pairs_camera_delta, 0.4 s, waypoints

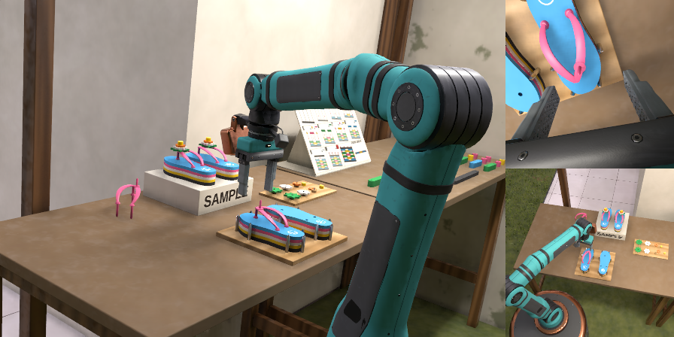R 7 45 1426, -11 96 25, -72 10 -69, 74. Camera 526, 11 -96 -25

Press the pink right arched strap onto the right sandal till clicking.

position x=-134 y=-29 z=+35 rotation rx=-2.7 ry=+20.9 rz=+5.6
